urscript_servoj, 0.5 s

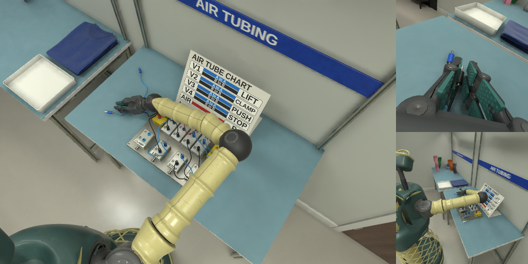R joints 103 46 59 102 -19 -22 102, 791 -53 36, 21 84 -50, 97 -24 0, 12. Torso joints 576. Base. Camera 90 -446 1191, 43 0 -90, -1 -100 0
servoj([1.7914, 0.8108, 1.0269, 1.7885, -0.3299, -0.3807, 1.7888])
rq_move(227)
set_torso([0.576])
set_base([0.000, 0.000, 0.0000])

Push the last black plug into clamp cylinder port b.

servoj([2.0753, 0.7524, 0.9154, 1.7811, -0.4419, -0.7152, 1.8817])
rq_move(255)
set_torso([0.575])
set_base([0.000, 0.000, 0.0002])
